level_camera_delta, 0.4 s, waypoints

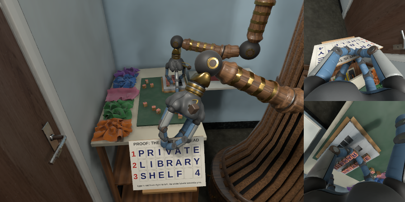R 109 642 1197, -6 100 6, -100 -6 -2, 19, tips 0 -19 179, 137 0 164, 0 19 179, -137 0 165. L 11 457 432, -50 76 -41, -61 -65 -46, 4, tips 0 12 176, 11 0 175, 0 -12 176, -11 -1 176. Base. Camera 1484, -5 55 83, 100 8 0

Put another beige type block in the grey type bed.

R497505505491500493485t500501499i501500499m500497499r500500500 L500499501500500500496t495479485i465481469m517538466r534515471 B500500500
